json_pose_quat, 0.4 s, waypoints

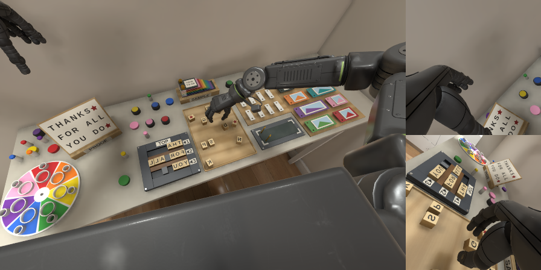R 440 -144 92, 1 6 -100, 8 99 6, 33, tips 13 17 105, 20 62 106, 5 62 106, -8 34 55, -18 33 50. L 481 259 394, 0 0 -100, -100 0 0, 81, tips 13 10 103, 18 -89 104, 3 -90 105, -11 -90 102, -24 -88 86. Base. Head -13 61. Camera 117 -15 590, 47 -10 -88, -22 -98 0
{"right": {"position": [0.440, -0.144, 0.092], "rotation": [0.002, 0.041, 0.999, 0.029], "gripper": 0.033, "thumb": [0.013, 0.017, 0.105], "index": [0.020, 0.062, 0.106], "middle": [0.005, 0.062, 0.106], "ring": [-0.008, 0.034, 0.055], "little": [-0.018, 0.033, 0.050]}, "left": {"position": [0.481, 0.259, 0.394], "rotation": [0.001, 0.707, -0.707, 0.000], "gripper": 0.081, "thumb": [0.013, 0.010, 0.103], "index": [0.018, -0.089, 0.104], "middle": [0.003, -0.090, 0.105], "ring": [-0.011, -0.090, 0.102], "little": [-0.024, -0.088, 0.086]}, "base": [0.000, 0.000, 0.000], "head": [-0.218, 1.070]}

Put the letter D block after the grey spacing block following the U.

{"right": {"position": [0.441, -0.187, 0.081], "rotation": [0.001, 0.063, 0.998, -0.001], "ring": [-0.008, 0.034, 0.056]}}
